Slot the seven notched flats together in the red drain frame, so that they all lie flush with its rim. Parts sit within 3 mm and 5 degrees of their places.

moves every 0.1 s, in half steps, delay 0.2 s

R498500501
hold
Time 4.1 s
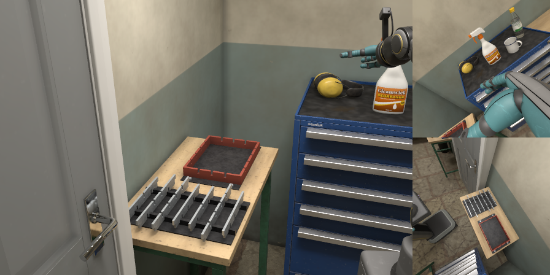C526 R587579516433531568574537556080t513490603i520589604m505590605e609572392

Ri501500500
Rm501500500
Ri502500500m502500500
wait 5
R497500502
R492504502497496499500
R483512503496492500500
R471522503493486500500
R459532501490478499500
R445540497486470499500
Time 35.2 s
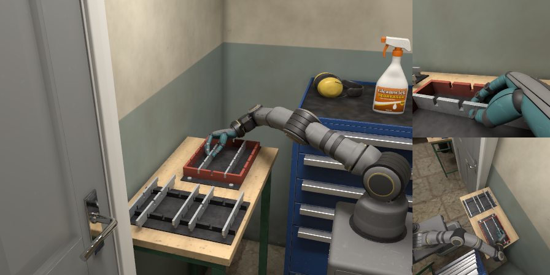C526 R497678586463564433410492543005t513530604i520548606m505548606e563633536

R491432425t500495500i500505500m500505500e480424422
R488456397503500497500e479422401
R487480378503498497500e483426391
R487492370503498497500e493432390
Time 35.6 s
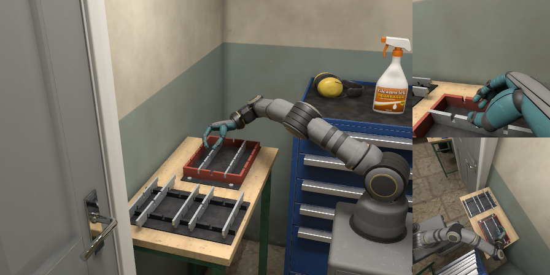C526 R496667576463565434410492543016t512525604i520554605m505554605e560622525

R487498367503498497500e504436393
R486500365503498497500e514440397
R486500365504498496500e524444401
R486500365e532448407
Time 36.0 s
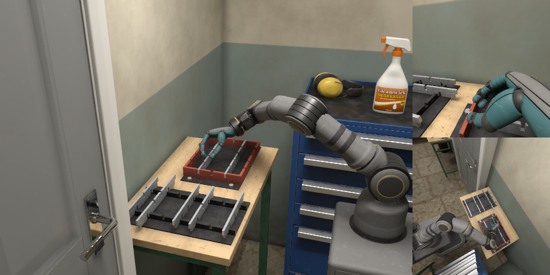C526 R494667555463567435410493543016t513525604i519554605m505554605e560611507

R487498367504498496500e539452414
R487500367e546456421
R486500368503498497500e550458428
R486502368503498497500e554462436
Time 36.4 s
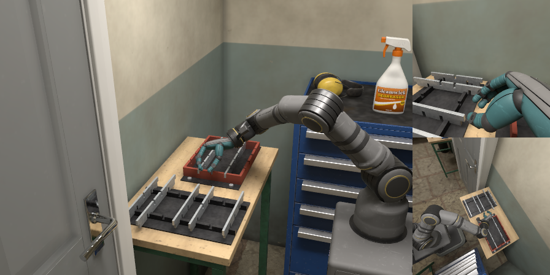C526 R492667533465569436410493542016t513525604i519554605m505554605e566603492

R487504373503498497500e553468445
R489510380503498497500e549476452
R491516405501498496500
R494520433
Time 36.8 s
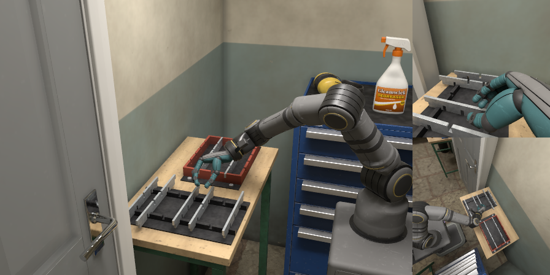C526 R490667512466570437409493541016t513525604i519554605m505554605e574597483

R496514465
R499508484500500500500
hold
hold
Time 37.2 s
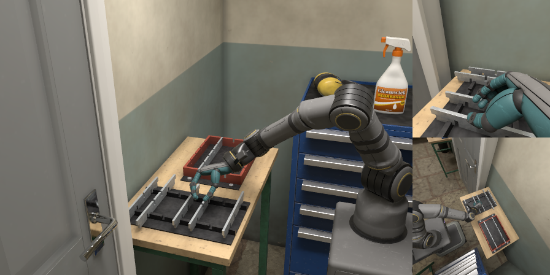C526 R489670503468571438409495541016t513525604i519554605m505554605e577597480

hold
hold
hold
R500500503
R499500504
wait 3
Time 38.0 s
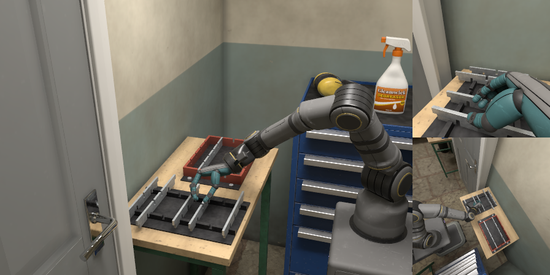C526 R489670503467571438409494541016t513525604i519554605m505554605e576597480

R501514501
R500530500
R500544500
R500546503t500501501i501497500m500497500
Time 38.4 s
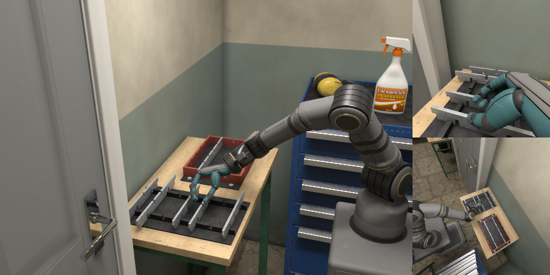C526 R489672503467571437409494541016t513525604i519554605m505554605e575598479

R501538501t500504501i501495500m500495500
R501526501t500504500i500494500m500495500
Rt500506500i500494500m500495500
Rt500506500i500494500m500495500
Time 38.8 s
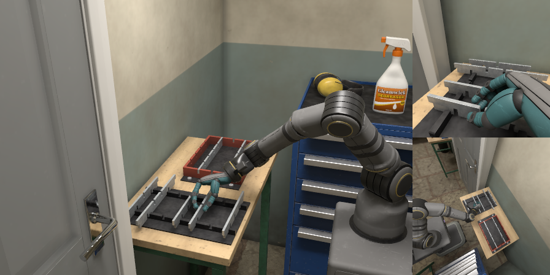C526 R489679503468571437409494541010t513527605i520550606m505550605e571601479

Rt500505500i500494500m500495500
Rt500500499i500498500m500494500
Rt501510496i498494497m500496497
Rt503526488i496487493m499489493
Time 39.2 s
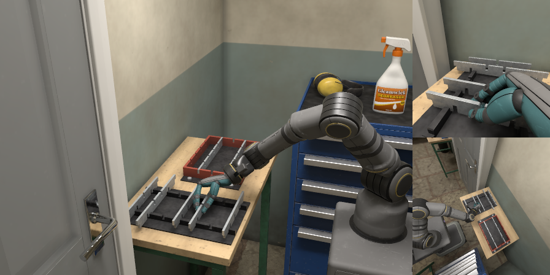C526 R489679503467571438409494541003t513530605i521546607m506546606e571601479

Rt506539477i495482490m498484488
Rt507541473i495481488m498482488
Rt507540474i495479488
R500496503t507539474
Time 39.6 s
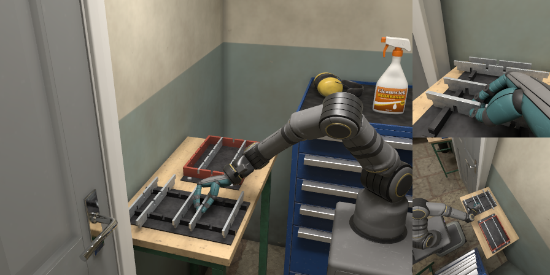C526 R489679503468571438409494541000t512533604i520544606m506545605e571601479

R500480503
R501460504m499481488
R504432518500508500500
R511416537500516500500e561458513
